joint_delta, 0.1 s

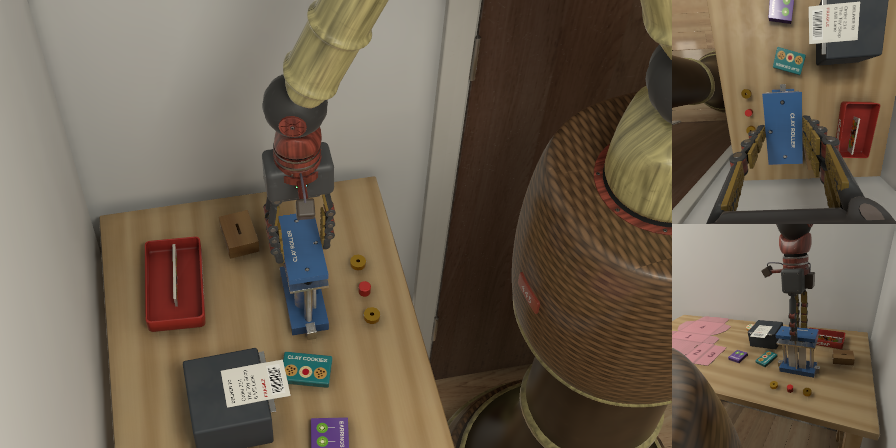R joints 21 22 33 102 1 23 76, 491 -176 160, 0 1 -100, 99 -14 -1, 57. Torso joints 394. Camera 749 713 1359, -21 -59 -78, -95 32 0

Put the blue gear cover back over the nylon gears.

R499504502498500495501488
